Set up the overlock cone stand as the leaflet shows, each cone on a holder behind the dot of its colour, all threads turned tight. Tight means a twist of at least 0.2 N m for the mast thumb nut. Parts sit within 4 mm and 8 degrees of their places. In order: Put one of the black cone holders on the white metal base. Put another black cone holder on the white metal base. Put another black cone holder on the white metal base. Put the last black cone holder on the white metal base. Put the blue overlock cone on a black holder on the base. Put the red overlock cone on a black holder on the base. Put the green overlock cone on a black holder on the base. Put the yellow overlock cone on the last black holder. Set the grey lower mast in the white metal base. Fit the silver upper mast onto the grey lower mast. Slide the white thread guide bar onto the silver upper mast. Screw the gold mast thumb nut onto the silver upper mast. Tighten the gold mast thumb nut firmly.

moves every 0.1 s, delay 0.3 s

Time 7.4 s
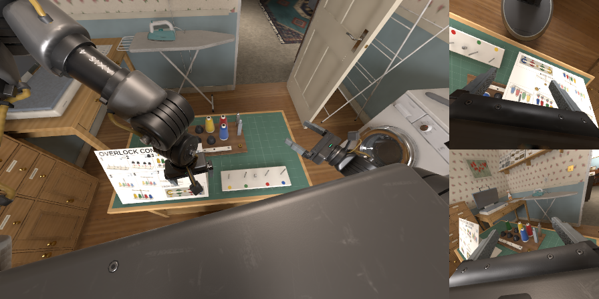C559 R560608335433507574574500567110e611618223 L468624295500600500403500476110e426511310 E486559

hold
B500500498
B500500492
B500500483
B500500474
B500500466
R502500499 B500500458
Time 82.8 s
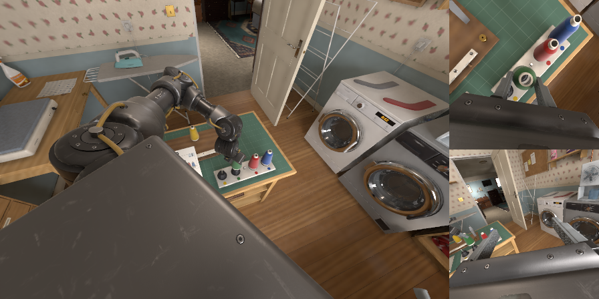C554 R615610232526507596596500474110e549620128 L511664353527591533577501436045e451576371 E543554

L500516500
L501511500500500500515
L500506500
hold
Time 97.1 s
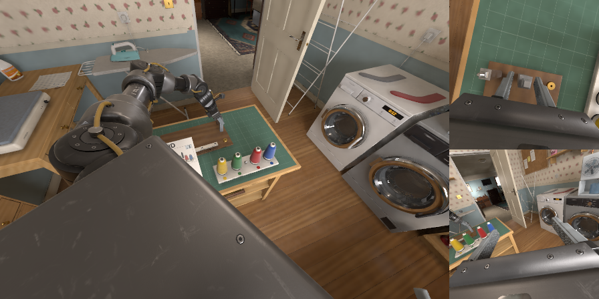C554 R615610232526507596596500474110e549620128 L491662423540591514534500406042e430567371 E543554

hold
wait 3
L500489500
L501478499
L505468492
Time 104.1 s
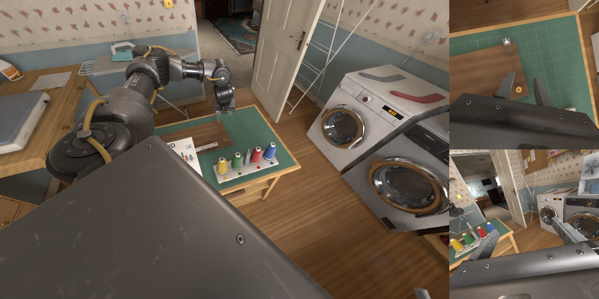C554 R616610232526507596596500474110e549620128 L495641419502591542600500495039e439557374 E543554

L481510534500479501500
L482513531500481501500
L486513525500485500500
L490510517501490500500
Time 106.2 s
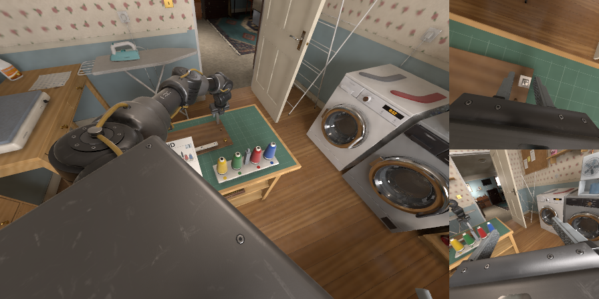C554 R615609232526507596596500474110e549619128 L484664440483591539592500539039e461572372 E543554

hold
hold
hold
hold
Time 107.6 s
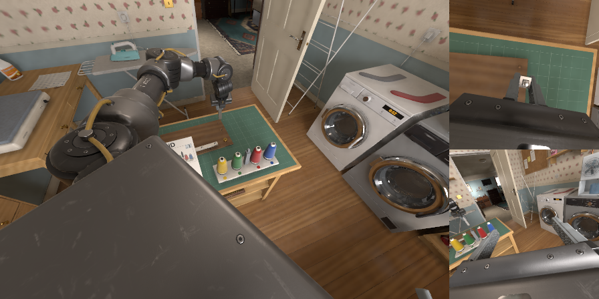C554 R616609232526507596596500474110e550619128 L489643430492590542598500519019e446559375 E543554

L519478464499521500500
L519481465499521500500
L520484465499521500500
L520488465499521500500
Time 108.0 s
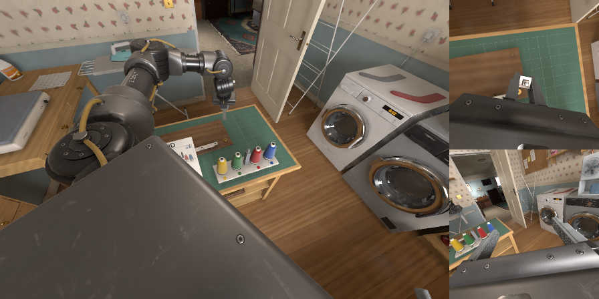C554 R615610232526507596596500474110e549619128 L496633417504590543600500492019e438553374 E543554

L519490464499521500500
L519493465500520500500
L519495464500520500500
L519498464500520500500e503497501
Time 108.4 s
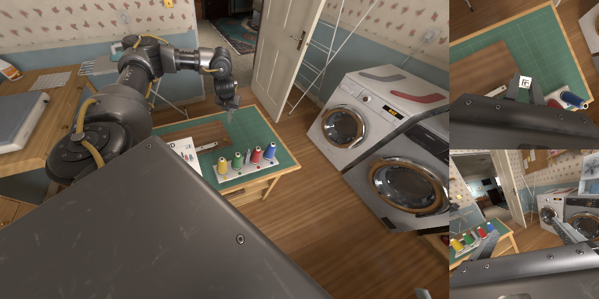C554 R615609232526507596596500474110e549619128 L505626401517591539592500461019e434550374 E543554

L518499464499520500500
L519500465499521500500
L518500464499521500500
L518500464500520500500
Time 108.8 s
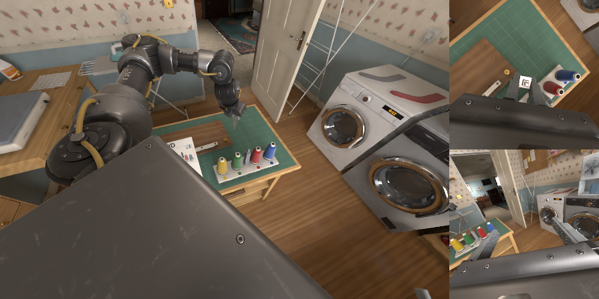C554 R615610232526507596596500474110e549620128 L511625389525590534580500440019e435550374 E543554

L518500463500520500500
L518500464500520500500
L517502466500520500500
L516505468500518500500
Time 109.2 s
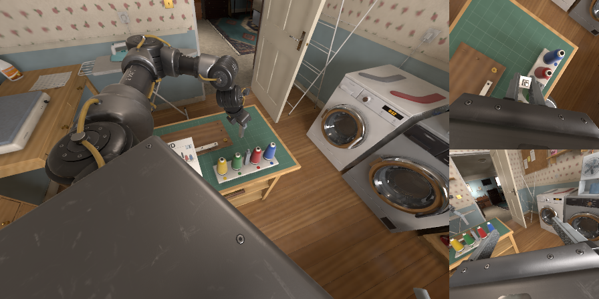C554 R616610232526507596596500474110e549620128 L518626375533591526561500420019e437550374 E543554

L512507475499514500500
L509507482499510500500
L504504491e503500501
L501502496
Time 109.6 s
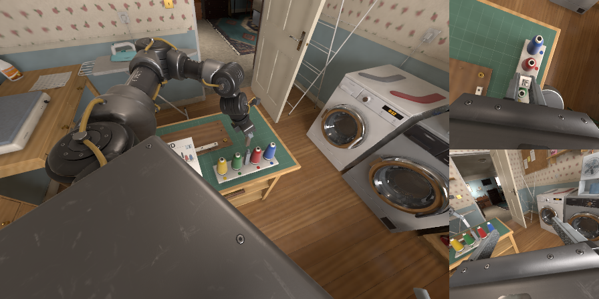C554 R615610232526507596596500474110e549620128 L524627362539591517539501408019e442552375 E543554

hold
hold
L500501500
L500503501
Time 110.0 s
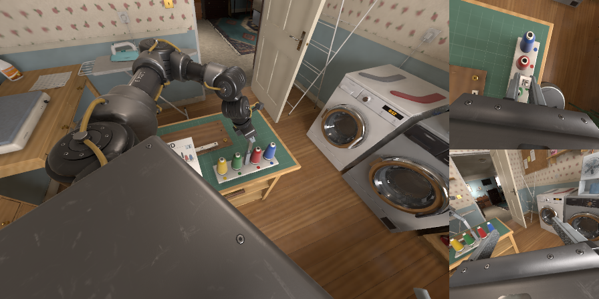C554 R615610232526507596596500474110e549620128 L526629358540591514533500405019e445553375 E543554

L500504501
L499504501500500499500
L499505500
L499505500
L500504500
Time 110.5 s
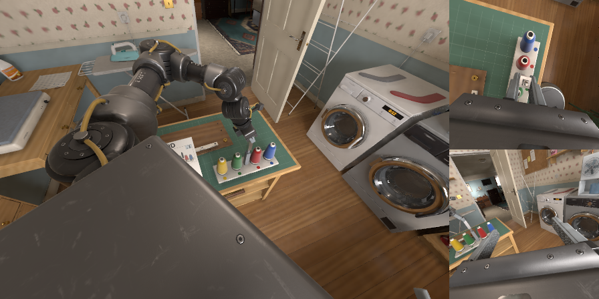C554 R615610232526507596596500474110e549620128 L526629359540591514533500406019e445553375 E543554

hold
hold
hold
L500504500
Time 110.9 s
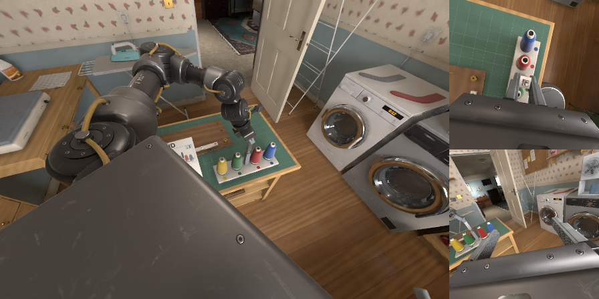C554 R616610232526507596596500474110e549620128 L526631359540590514533500405019e444555375 E543554

L500509500
L499511500
L499509500500500500515
L500505500
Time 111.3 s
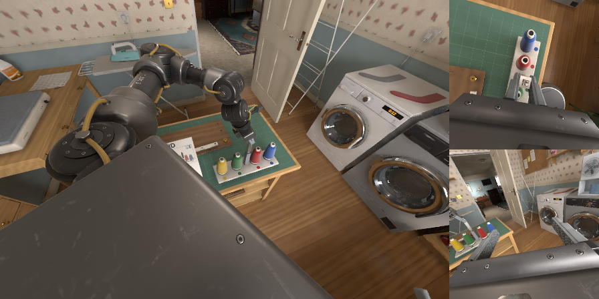C554 R615610232526507596596500474110e549620128 L526633359540590514533500406019e444555375 E543554

hold
hold
hold
hold
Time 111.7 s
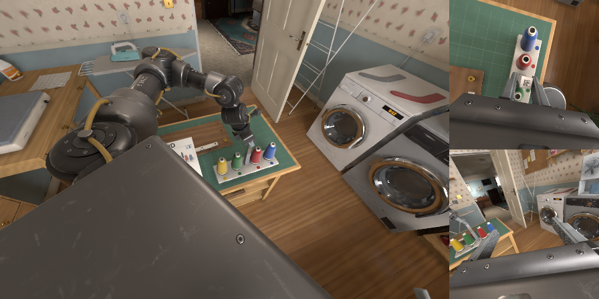C554 R615610232526507596596500474110e549620128 L526636359540591513533500405033e444558375 E543554

hold
L500488500
L500474500
L500458500
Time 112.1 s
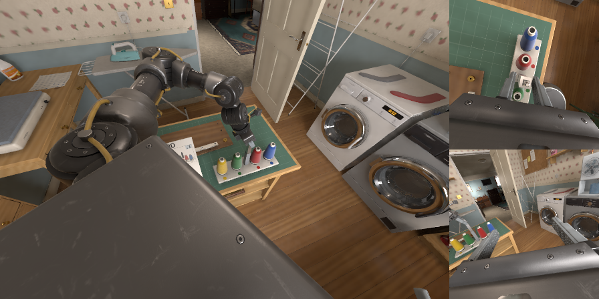C554 R615610232526507596596500474110e549620128 L526636359540591514533500405034e444558375 E543554

L497451501
L482460510500500501500
L464476521500499502504e458483494
L450491528e442493489
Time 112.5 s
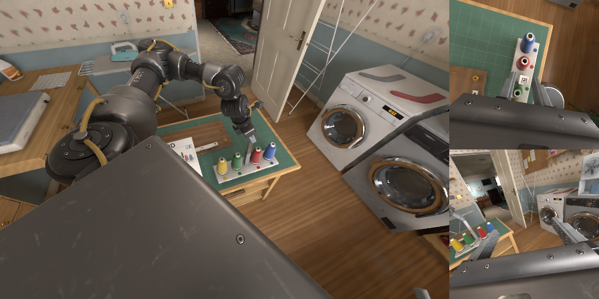C554 R615610232526507596596500474110e549620128 L526625359541590514533499405034e444553375 E543554

L445498528499499501504
L443501525499499501500
L445501521500498501503
L445506518500498501500
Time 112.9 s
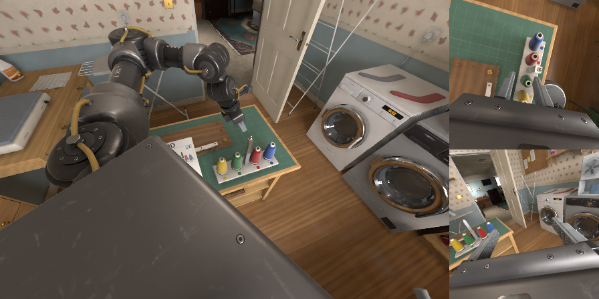C554 R615610232526507596596500474110e549619128 L512616367539591514534500406041e430545373 E543554

L445513515500498501500
L447524513
L451533510499499501500
L457542507499499502500
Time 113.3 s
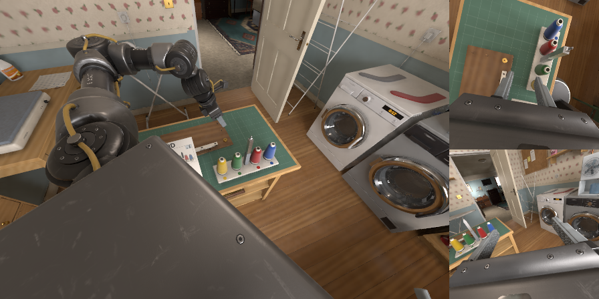C554 R615610232526507596596500474110e549620128 L490617375538591514536500407044e406548364 E543554

L464546504
L468549502
L468550502501499500500
L467551501500499500500
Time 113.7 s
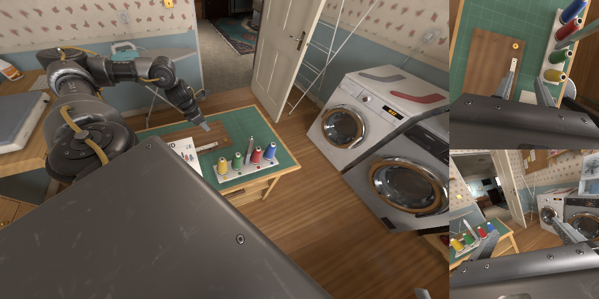C554 R616610232526507596596500474110e549620128 L472631379536592514537499407044e391551354 E543554

L467550500500498500500
L469549499
L472545499500499501500
L478535499
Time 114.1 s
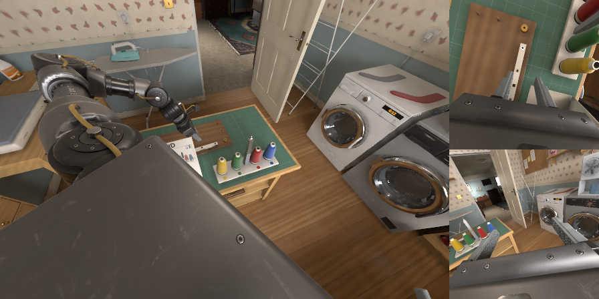C554 R616610232526507596596500474110e549620128 L458653379535593514538500408044e386553350 E543554

L485524499
L492512499
hold
hold
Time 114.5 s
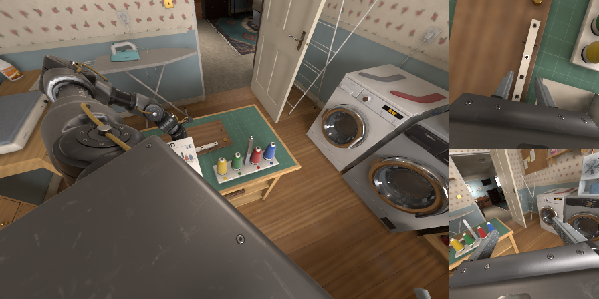C554 R615610232526507596596500474110e549620128 L449667379534593514539500408044e387556350 E543554

hold
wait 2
L502508500500501500500
L503516500500503500500
L503523500500503500500e514510511
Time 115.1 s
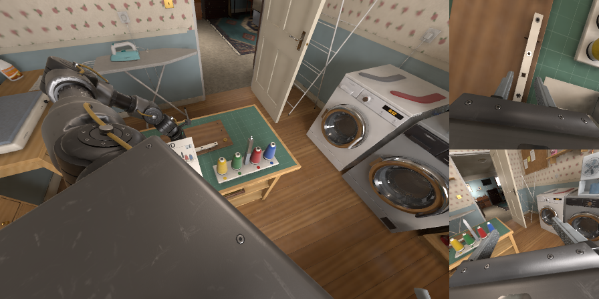C554 R615610232526507596596500474110e549620128 L448669379534593514539500408044e387556351 E543554

L502523501500503500500e515510511
L501519501e513508509
L500514500
hold
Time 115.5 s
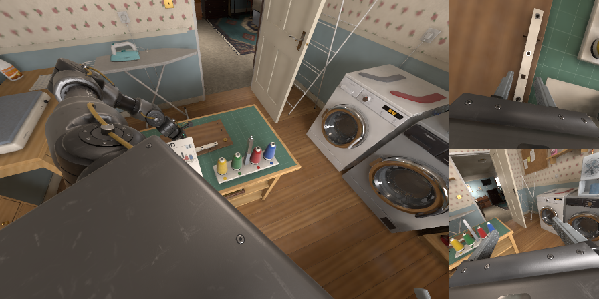C554 R615610232526507596596500474110e549620128 L449674379535593513536500407044e390559353 E543554

hold
L500500500
L500500500500500500466
hold
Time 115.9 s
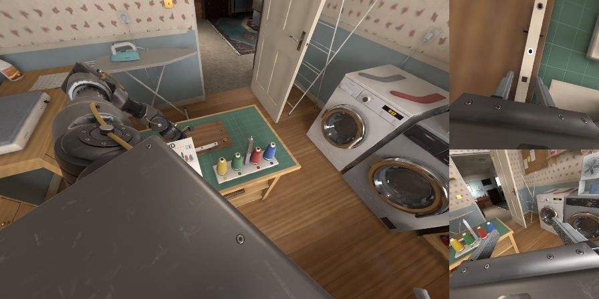C554 R615610232526507596596500474110e549620128 L449680379535593513535500406044e394562356 E543554

hold
hold
hold
hold
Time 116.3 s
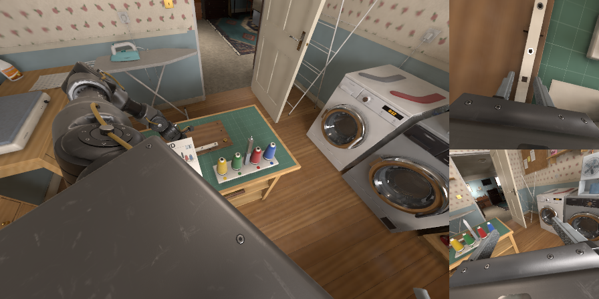C554 R615610232526507596596500474110e549620128 L449680379535593513535500406033e394562356 E543554

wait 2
L501489500
L503476501
L509462504
L516455506
L524451508
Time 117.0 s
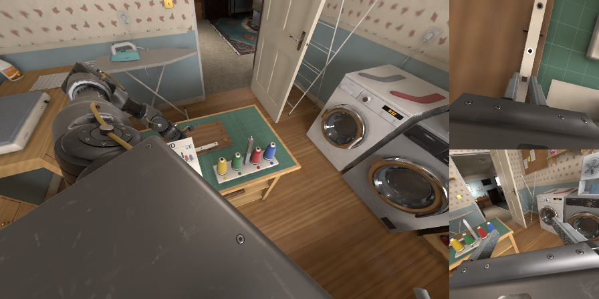C554 R615610232526507596596500474110e549620128 L449679379535593513535500406022e394562355 E543554

L529452510
L532452510
L532452509
L532452507
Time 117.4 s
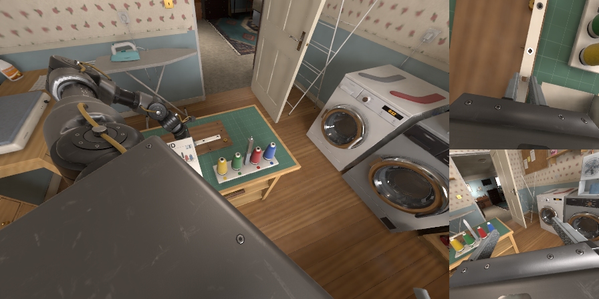C554 R616610232526507596596500474110e549620128 L454663381535593513535500406022e389556352 E543554

L532452505
L534452504500501500500
L535454502
Re500501500 L540458500e528489519
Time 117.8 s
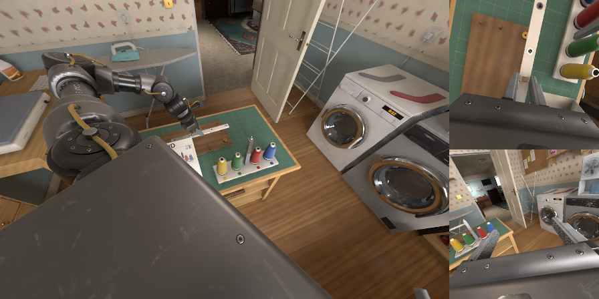C554 R615610232526507596596500474110e549620128 L466644385535593513535500406022e390553354 E543554

L544464496e534488522
L549472492e541486523
L552480486500501500500e544489523
L552489480
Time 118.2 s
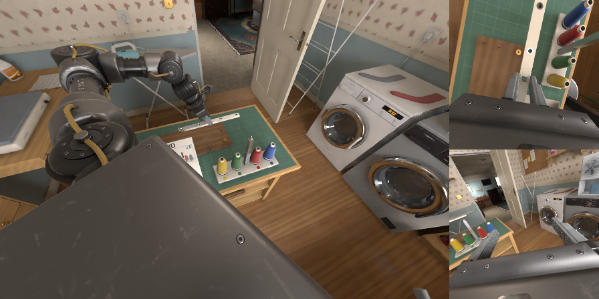C554 R615610232526507596596500474110e549620128 L482624385535593513534500406022e402549362 E543554

L552495474
L548499468500501500500
L545500464
L541502462
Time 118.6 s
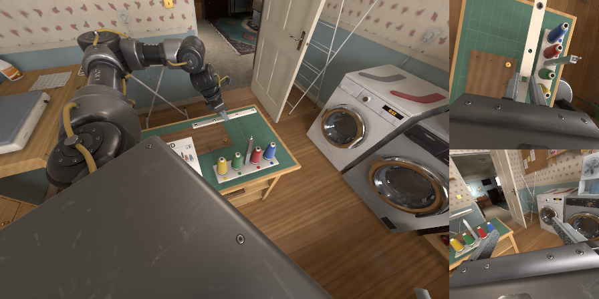C554 R615610232526507596596500474110e549620128 L499617380535593513534500406022e415546368 E543554

L535505464
L526507471e538498504
Re500499500 L516507480500501499500
L507504490
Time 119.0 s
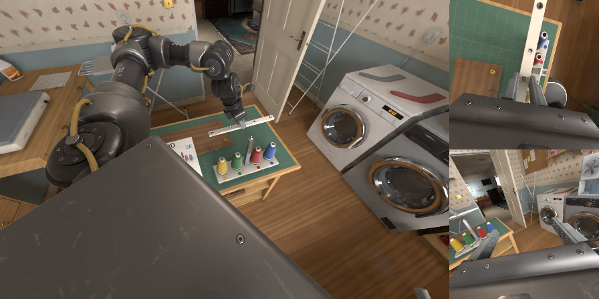C554 R615610232526507596596500474110e549620128 L517617367535593513533500406022e435545374 E543554

L502501496
hold
hold
hold
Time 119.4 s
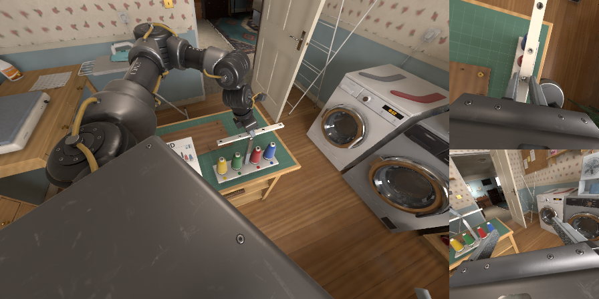C554 R615610232526507596596500474110e549620128 L525620358536593512532500405022e446544375 E543554

hold
L500500500
L499502500
L499504500
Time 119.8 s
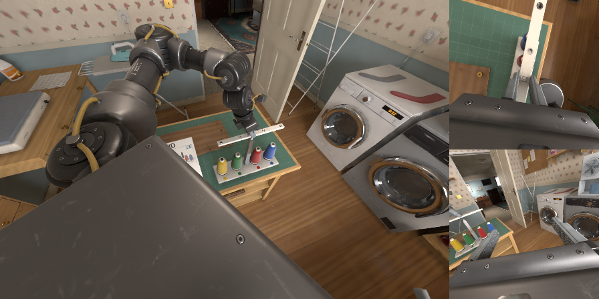C554 R615610232526507596596500474110e549620128 L525620358536593512532500405022e446545375 E543554

L500505500500500501500
L500505500
L500505500
L500504500
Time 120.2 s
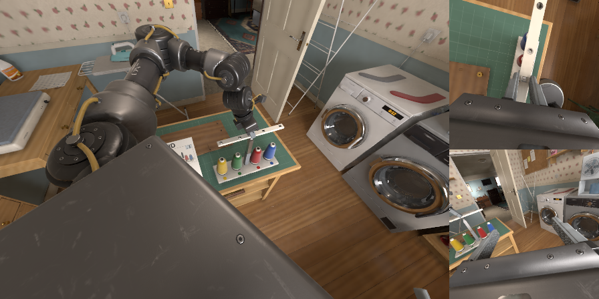C554 R615610232526507596596500474110e549620128 L525621358536593512532500405022e446545375 E543554

L500503500
hold
hold
hold
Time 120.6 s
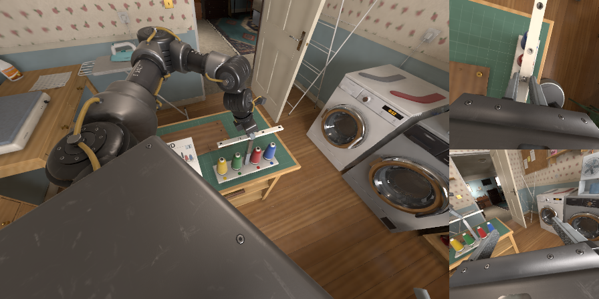C554 R615610232526507596596500474110e549620128 L525623358535593512532500405022e447546375 E543554

L500504500
L499509500
L499512500
L500510500500500500514
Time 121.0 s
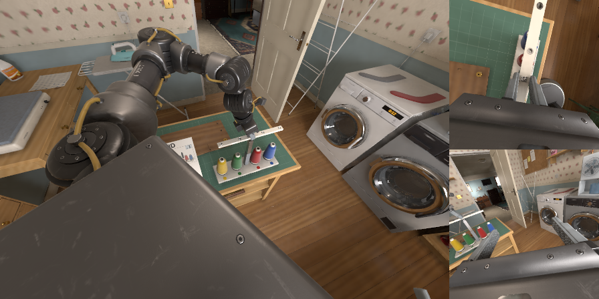C554 R615610232526507596596500474110e549620128 L525623358535593512532500405022e447546375 E543554

L500506500
hold
hold
hold
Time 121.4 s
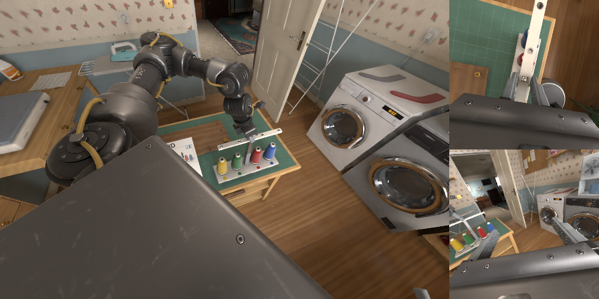C554 R615610232526507596596500474110e549620128 L525627358535593512532500405034e447549375 E543554

hold
L500487500
L498476503499498500503
L489473516496488502500
L479481530493477505506e488482498
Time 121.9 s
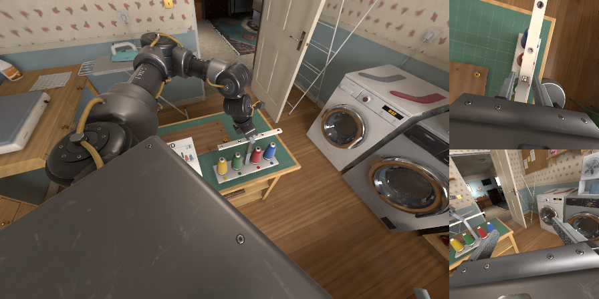C554 R615610232526507596596500474110e549620128 L525628358535593512532500405036e447549375 E543554

L472490542491469507500e488479497
L469500546491466508500e491480497
L469512546490465508500
L471522543491467508500
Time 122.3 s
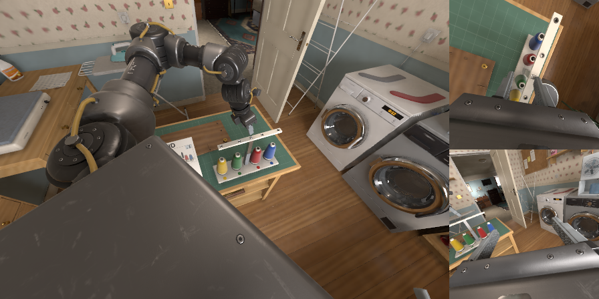C554 R615610232526507596596500474110e549620128 L520619366529595513551496414042e444543375 E543554

L475537536492472507500
L479547529494478505503
L483555523496482504500
L486557519497485504500
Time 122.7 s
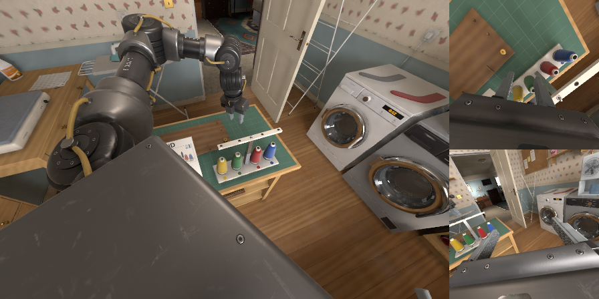C554 R615609232526507596596500474110e549619128 L507625385512599509586494449042e441541375 E543554

L488558517497486503500
L488557517497487503500e515528499
L489555516497487503500
L490552515497488503500
